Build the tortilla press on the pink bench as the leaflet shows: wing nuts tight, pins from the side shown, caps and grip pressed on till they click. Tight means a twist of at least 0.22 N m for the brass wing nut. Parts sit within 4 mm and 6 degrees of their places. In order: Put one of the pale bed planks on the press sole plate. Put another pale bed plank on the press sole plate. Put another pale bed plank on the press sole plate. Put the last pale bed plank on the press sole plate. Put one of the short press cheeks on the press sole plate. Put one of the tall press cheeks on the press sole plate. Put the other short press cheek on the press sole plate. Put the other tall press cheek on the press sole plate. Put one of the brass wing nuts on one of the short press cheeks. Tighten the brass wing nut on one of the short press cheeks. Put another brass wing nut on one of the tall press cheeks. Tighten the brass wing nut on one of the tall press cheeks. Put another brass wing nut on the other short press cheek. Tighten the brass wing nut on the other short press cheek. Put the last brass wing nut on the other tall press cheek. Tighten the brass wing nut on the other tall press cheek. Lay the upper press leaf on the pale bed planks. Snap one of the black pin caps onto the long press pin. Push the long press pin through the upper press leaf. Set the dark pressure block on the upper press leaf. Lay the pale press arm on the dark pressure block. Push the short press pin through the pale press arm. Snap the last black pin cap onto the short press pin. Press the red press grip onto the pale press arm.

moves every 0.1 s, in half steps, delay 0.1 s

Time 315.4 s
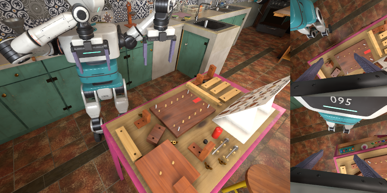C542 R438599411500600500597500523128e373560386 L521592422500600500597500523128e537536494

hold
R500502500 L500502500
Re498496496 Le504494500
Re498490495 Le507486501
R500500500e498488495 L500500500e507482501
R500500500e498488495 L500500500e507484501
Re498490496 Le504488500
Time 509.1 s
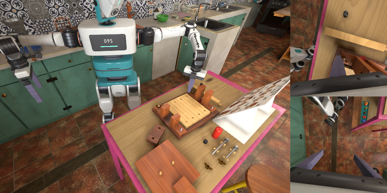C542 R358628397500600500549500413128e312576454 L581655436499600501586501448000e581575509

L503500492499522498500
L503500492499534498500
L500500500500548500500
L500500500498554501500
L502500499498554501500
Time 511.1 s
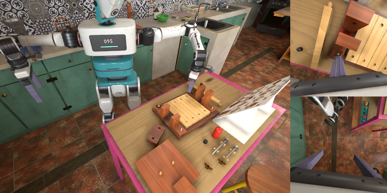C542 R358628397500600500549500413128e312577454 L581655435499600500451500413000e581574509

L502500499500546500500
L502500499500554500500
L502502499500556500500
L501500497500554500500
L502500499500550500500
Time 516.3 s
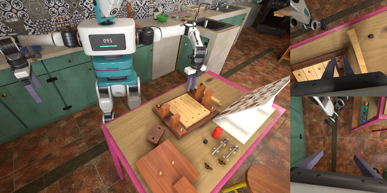C542 R357628397500600500549500413128e312576454 L581650434503600499592498538028e581574509

L499536503
hold
hold
hold
hold
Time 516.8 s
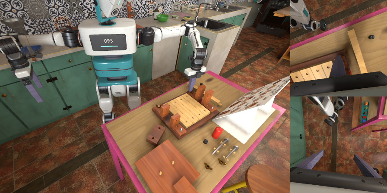C542 R358628397500600500549500413128e312577454 L582653436502600500592498539000e581574510

hold
hold
hold
L496516495500506504500
L496516495500516504500
L496516495502530504500
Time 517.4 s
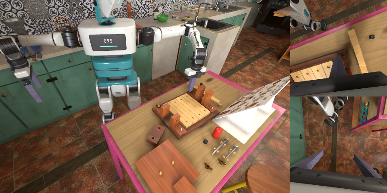C542 R358628397500600500549500413128e312576454 L582653435501600500593499538000e581574509

L498508496501542502500
L499502494498552501500
L499502492498556501500
L497502493498558501500
L498502490496558502500
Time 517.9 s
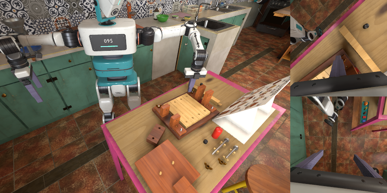C542 R358628397500600500549500413128e312576454 L582654436500600501600500500000e581574509

L500502491496558502500e500504500
L501500497500558500500e501506502
L500500500500556500500
L500500500500554500500
L500500500500554500500
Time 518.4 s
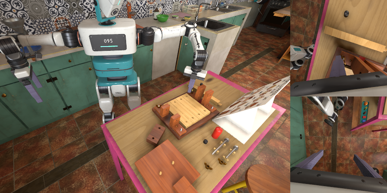C542 R358628397500600500549500413128e312576454 L581655435499600500586501448000e582575509

L500500500500554500500
L500500500500554500500
L500500500498554501500
L500500500498554501500
L499500498500556500500e501506502
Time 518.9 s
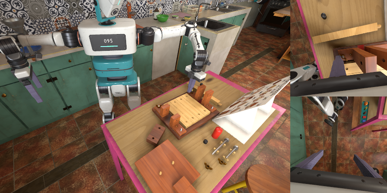C542 R358628397500600500549500413128e312576454 L581655435499600500549501413000e581574509

L498500496500556500500
L498500495498554501500
L498500495498554501500
L497500493498556501500
L496500491498556501500
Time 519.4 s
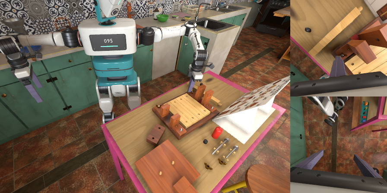C542 R358628397500600500549500413128e312576454 L582655436500600501499501400000e581574509

L497500488496556500500
L497500488496556500500
L499500498498554501500
L502500499498554501500e500506500
L503500501500554500500
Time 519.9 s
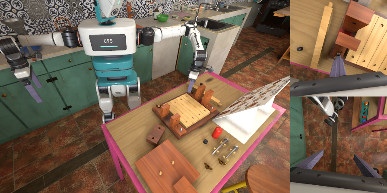C542 R358628397500600500549500413128e312576454 L581655435500600500448500414000e582574508

L502500499500554500500
L501500497500554500500
L503500497500552500500
L502500499500532500500
hold
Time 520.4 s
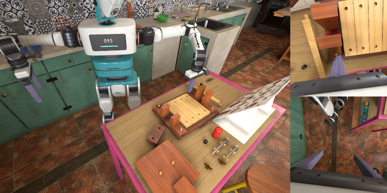C542 R358628397500600500549500413128e312576454 L581655435499600501413500451000e582574508

hold
L501502497498500501528
hold
hold
hold
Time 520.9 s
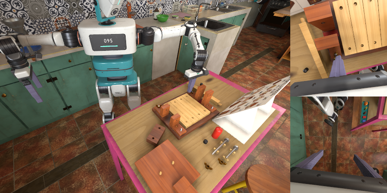C542 R358628397500600500549500413128e312576454 L580655435498600500410499456007e582574509

L506500499
hold
L500498500
L500490500
L500482500
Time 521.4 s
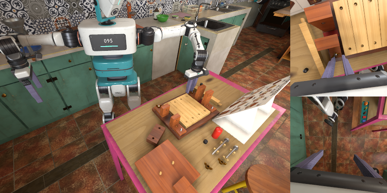C542 R358628397500600500549500413128e312576454 L581655435499600500411499455028e581574509

L500476500
L500478500502492499500
L500486500502456499500
L500496500500418500500e500506500
L500500500500400500500
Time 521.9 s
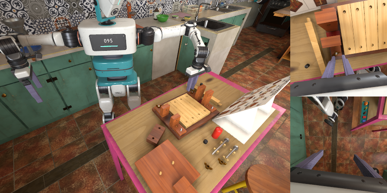C542 R358628397500600500549500413128e312576454 L581649435499600500418500443028e581574509

L500500500500398500500
L498500501502398499500
L500500500502398499500
L500500500500398500500e500504500
L500502500500396500500
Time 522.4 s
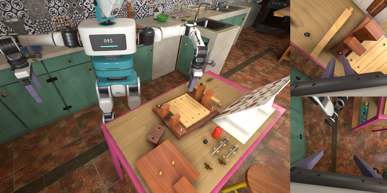C542 R358628397500600500549500413128e312576454 L581649435500600500500500400028e581574509

L500500500500396500500
L500500500500398500500
L500500500500398500500
L500500500501396502500e501504497
L500500500501396502500
